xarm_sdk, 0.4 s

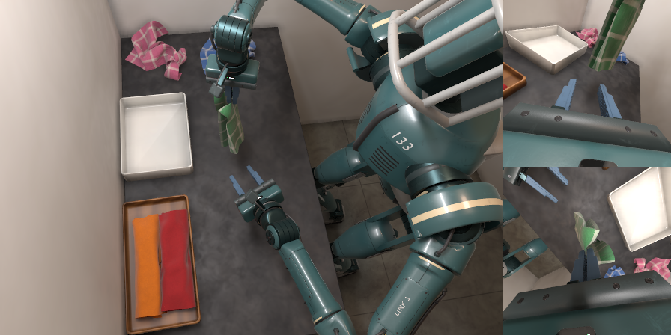R 427 -166 276, -1 2 -100, 96 -29 -1, 3. L 418 -24 126, 31 -89 -34, -92 -37 14, 41. Camera 511 372 1063, -12 -40 -91, -99 15 6
right.set_servo_cartesian([426.9, -166.4, 276.4, -179.3, -0.7, 73.2])
right.set_gripper_position(23)
left.set_servo_cartesian([417.8, -23.6, 125.6, 157.3, -68.1, -46.7])
left.set_gripper_position(318)

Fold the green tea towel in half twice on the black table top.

right.set_servo_cartesian([431.0, -172.1, 281.8, -179.6, -0.1, 89.2])
right.set_gripper_position(0)
left.set_servo_cartesian([403.0, -38.1, 134.0, 161.5, -77.4, -52.2])
